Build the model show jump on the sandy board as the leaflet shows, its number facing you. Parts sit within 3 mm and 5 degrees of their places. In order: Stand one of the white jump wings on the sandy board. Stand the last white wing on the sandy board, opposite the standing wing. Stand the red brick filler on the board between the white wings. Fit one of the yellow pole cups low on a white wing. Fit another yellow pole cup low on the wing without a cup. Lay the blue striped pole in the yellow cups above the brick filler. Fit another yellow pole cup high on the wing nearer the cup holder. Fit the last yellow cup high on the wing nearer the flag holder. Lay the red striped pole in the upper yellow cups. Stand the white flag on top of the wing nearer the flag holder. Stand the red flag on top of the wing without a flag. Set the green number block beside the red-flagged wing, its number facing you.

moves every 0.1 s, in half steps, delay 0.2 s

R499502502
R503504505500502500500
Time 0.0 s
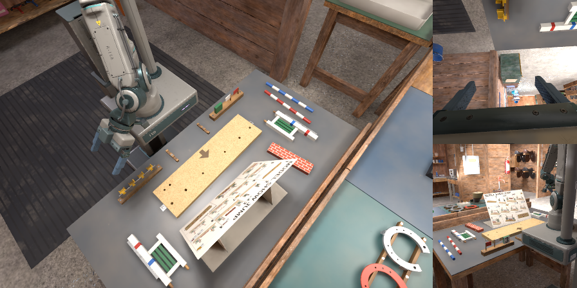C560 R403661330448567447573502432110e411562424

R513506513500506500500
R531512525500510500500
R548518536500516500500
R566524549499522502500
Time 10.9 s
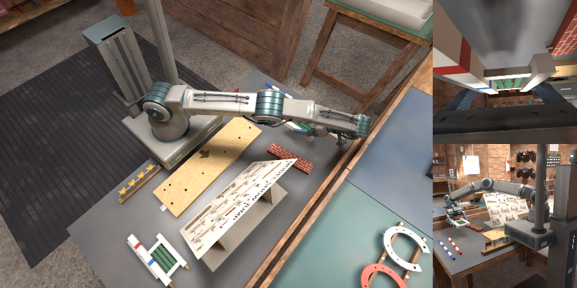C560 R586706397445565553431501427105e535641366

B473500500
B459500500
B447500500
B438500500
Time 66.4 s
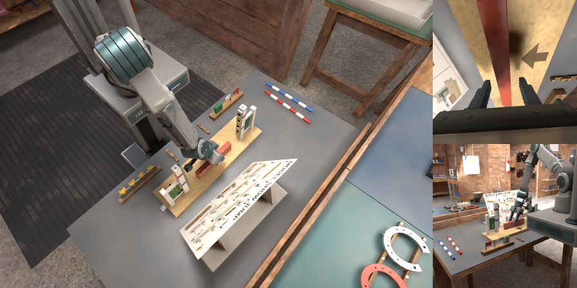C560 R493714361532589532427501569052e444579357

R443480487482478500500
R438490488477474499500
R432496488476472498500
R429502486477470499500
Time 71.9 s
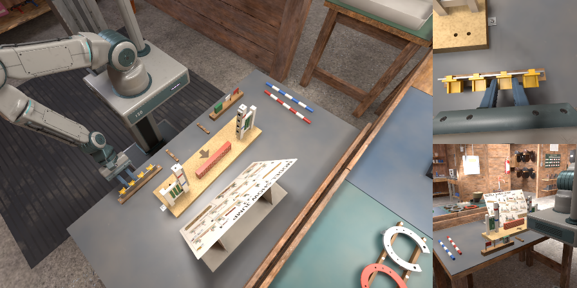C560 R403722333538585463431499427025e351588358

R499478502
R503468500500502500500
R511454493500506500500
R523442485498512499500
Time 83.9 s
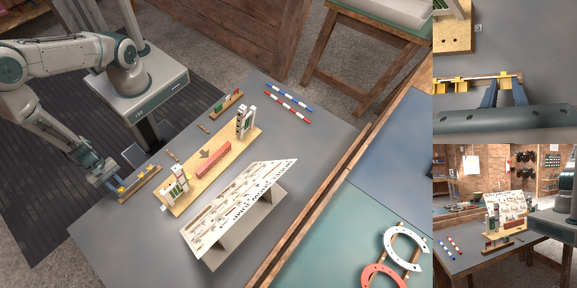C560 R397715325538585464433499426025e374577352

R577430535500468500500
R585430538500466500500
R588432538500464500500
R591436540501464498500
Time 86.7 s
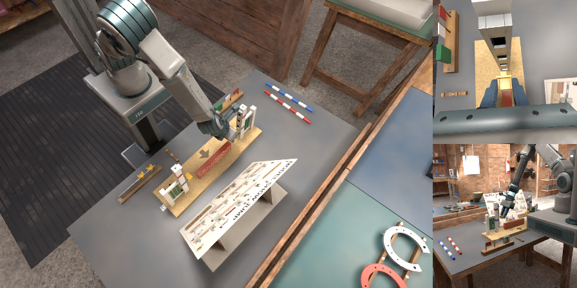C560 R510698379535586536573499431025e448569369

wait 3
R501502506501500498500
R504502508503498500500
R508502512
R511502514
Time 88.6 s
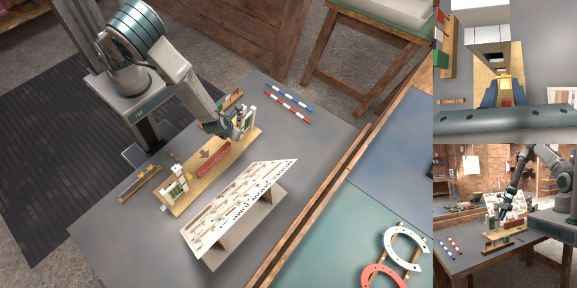C560 R514702383535586538573500432025e451572367

hold
R499502502500500500519
hold
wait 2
R494498501
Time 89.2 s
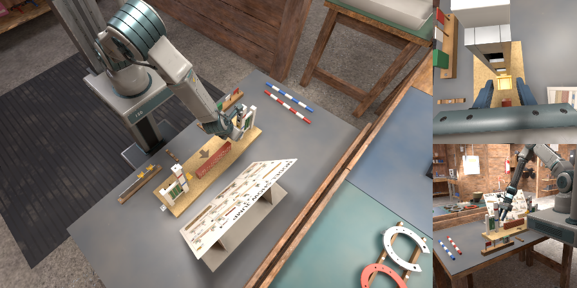C560 R514702383535586538573500432042e452572368

R493494496
R488486493
R486476489e495490506
R484460487497496500500e494476521
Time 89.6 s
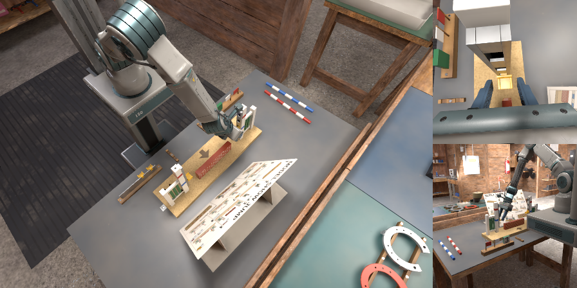C560 R513701383535586538573500432044e451572368

R488444490496492502500e497464539
R496426499492486504500e502452561
R505412507489480504500
R513404513486476504500
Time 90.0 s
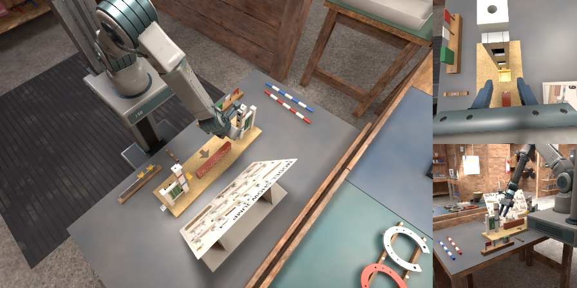C560 R511693380534586538575500434044e448565372

R519404518483472505500
R525414526481470505500e512470580
R533428532481468505500e525482577
R543446543479468504500e539496573
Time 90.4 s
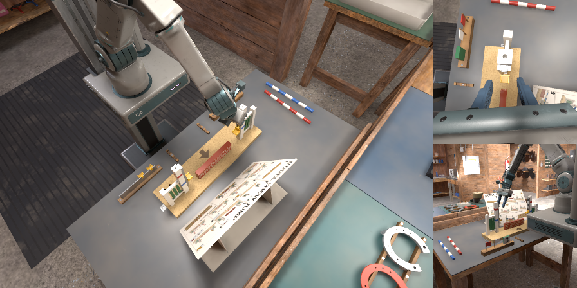C560 R513674382525591534585496447044e446553389

R552466550479466504500e549508566
R559488558479466504500e561520565
R562504563480466502500e571530568
R565516569479466501500e575540576
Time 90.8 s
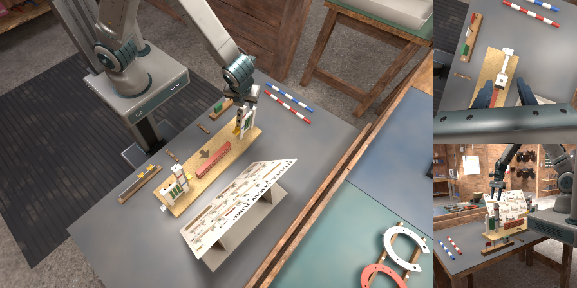C560 R521662389516595525594493468044e449549406

R567526570479466501500e575548582
R568534571477468499500e576558588
R568540571478468498500e573564591
R566544571478466498500e568574594
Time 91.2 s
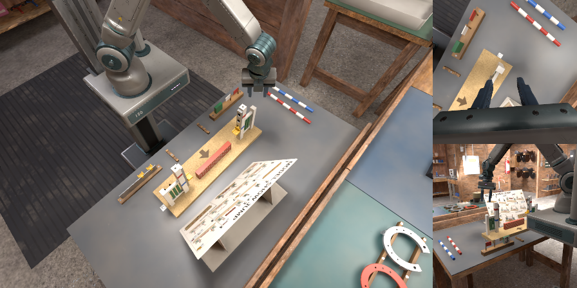C560 R535665402510598514599491492044e461554423

R564548570478466498500e564582593
R564552570480468496500e558590594
R564556570480468496500e552596589
R561560571480468496500e545602581
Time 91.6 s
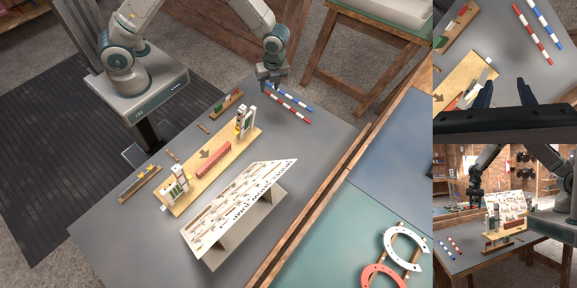C560 R549673416508600502598491517044e472566443

R561564571481468495500e539604566
R560566569481470495500e534600551
R557568567482470493500e530604545
R555568568482470493500e526608541
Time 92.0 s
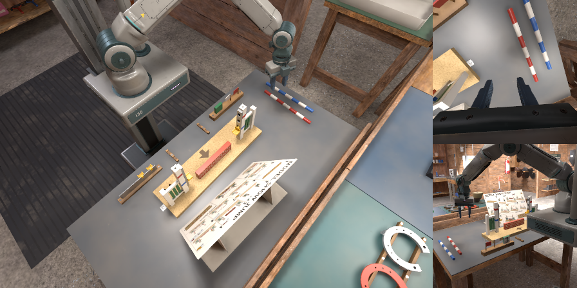C560 R562685431512599490592493540044e479584462

R552572569482470493500e524606527
R553572564484472492500e523610519
R550572556485474493500e520612511
R540568548487478494500
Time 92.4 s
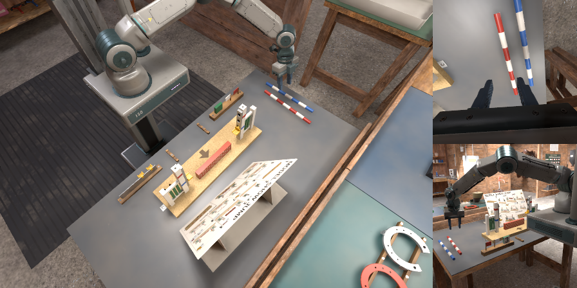C560 R572697443517597482582496557044e483603472

R532560537491484495500
R522546521494490495500
R511530506
R503516503500498497500
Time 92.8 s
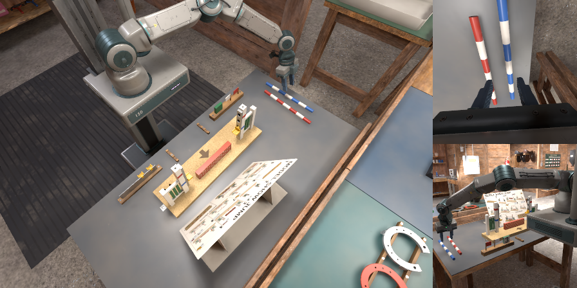C560 R582712455525594475571500571044e485622475

hold
R497502500
hold
hold
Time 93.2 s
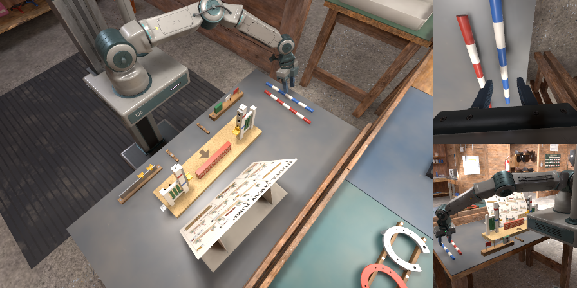C560 R584717456527593475569500572044e486627475

hold
hold
hold
R497498497
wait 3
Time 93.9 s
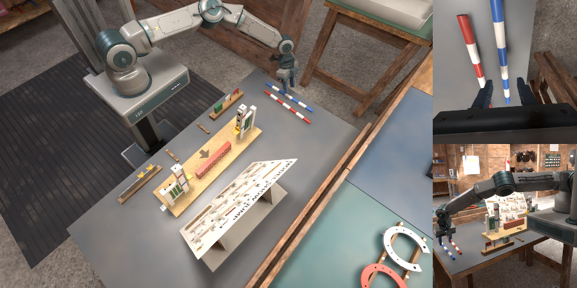C560 R584716455527593475569499572044e486627475

R497506500500500500496
R497514500
R498524499
R500530497
R501534496
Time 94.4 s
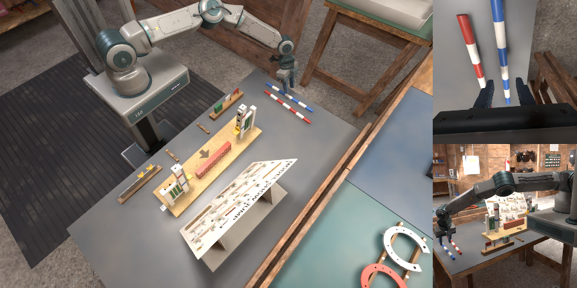C560 R584718455527593475569499572040e486627474

R503534497
R503530497
R501526496
R500520497
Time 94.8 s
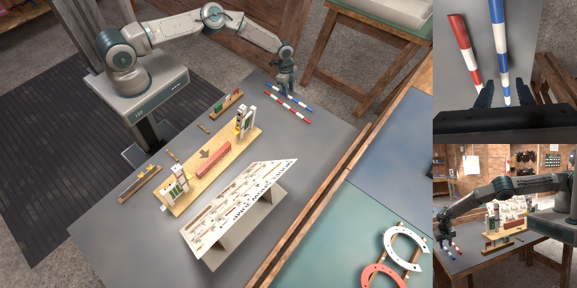C560 R585724455527593475569499572040e487633472

R498514499
R497506500
hold
hold
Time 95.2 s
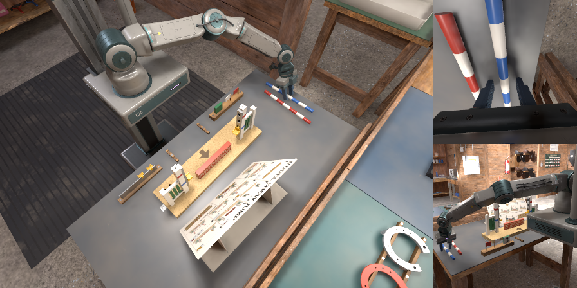C560 R586728454527593475569499572040e488637470

hold
R496500502500500500460
hold
hold
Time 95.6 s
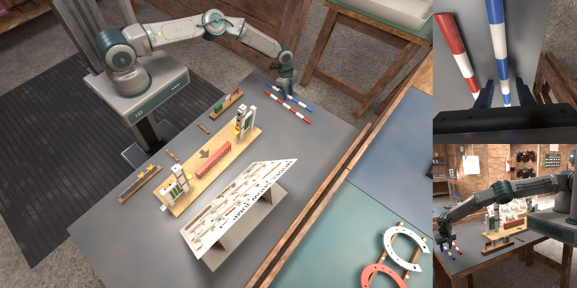C560 R586729454527593475569499572039e488637470

hold
R497498500
R497492500
R495484496
R491474492500502500500
